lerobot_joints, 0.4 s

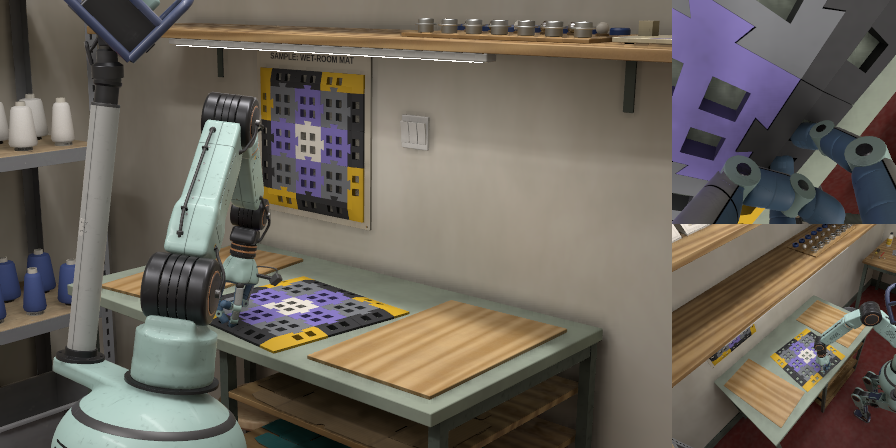R joints -35 31 101 4 48 -143, 337 304 17, -21 5 -98, -97 9 21, 23, tips 0 29 103, 14 6 147, -13 6 147. Torso joints 195. Base. Camera -1078 -1336 749, 71 66 -23, 68 -73 0
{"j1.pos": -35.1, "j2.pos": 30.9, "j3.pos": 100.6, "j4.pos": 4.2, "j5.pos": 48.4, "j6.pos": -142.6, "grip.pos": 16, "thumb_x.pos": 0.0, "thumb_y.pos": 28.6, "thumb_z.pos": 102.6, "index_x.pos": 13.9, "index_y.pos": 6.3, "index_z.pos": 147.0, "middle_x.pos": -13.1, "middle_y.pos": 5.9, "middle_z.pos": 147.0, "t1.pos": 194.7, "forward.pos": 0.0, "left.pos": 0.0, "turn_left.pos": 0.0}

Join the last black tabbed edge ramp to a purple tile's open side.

{"j1.pos": -35.1, "j2.pos": 30.9, "j3.pos": 100.6, "j4.pos": 4.2, "j5.pos": 48.4, "j6.pos": -142.6, "grip.pos": 24, "thumb_x.pos": 0.0, "thumb_y.pos": 28.4, "thumb_z.pos": 101.9, "index_x.pos": 20.2, "index_y.pos": 10.9, "index_z.pos": 146.6, "middle_x.pos": -19.4, "middle_y.pos": 10.7, "middle_z.pos": 146.6, "t1.pos": 194.7, "forward.pos": 0.0, "left.pos": 0.1, "turn_left.pos": 0.0}
